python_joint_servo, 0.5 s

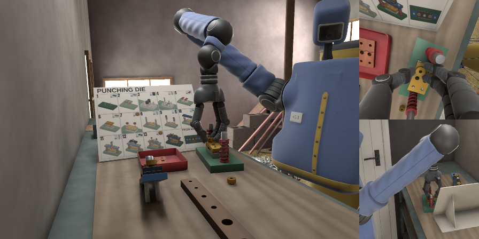R joints 137 28 -114 127 -65 33 9, 565 -65 93, 0 1 -100, -100 3 0, 16, tips 0 -20 177, 15 20 178, -15 18 178. Torso joints 457. Camera 1019 638 281, -43 -89 -15, -90 44 -3
arm.servo_j([2.398, 0.490, -1.992, 2.210, -1.129, 0.572, 0.156])
arm.gripper.move(0.016)
arm.move_thumb(0.000, -0.020, 0.177)
arm.move_index(0.015, 0.020, 0.178)
arm.move_middle(-0.015, 0.018, 0.178)
torso.move(0.457)

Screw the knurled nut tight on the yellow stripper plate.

arm.servo_j([2.373, 0.503, -1.964, 2.214, -1.158, 0.561, 0.728])
arm.gripper.move(0.000)
arm.move_thumb(0.000, 0.004, 0.165)
arm.move_index(0.015, 0.000, 0.170)
arm.move_middle(-0.015, 0.001, 0.171)
torso.move(0.458)
